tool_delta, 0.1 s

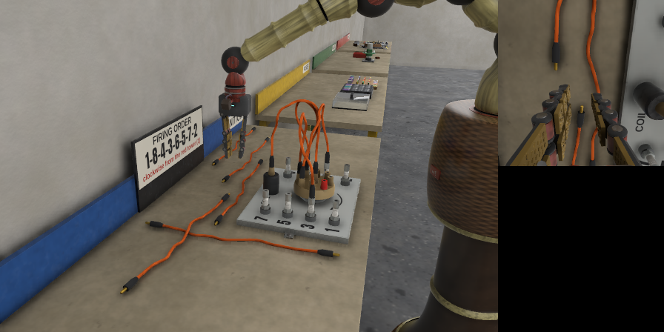R -42 442 1234, -1 100 -2, 97 0 -24, 27. Base. Camera 572, 0 37 93, 100 -1 0

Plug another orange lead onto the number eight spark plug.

R552469514501491505500 B500500500
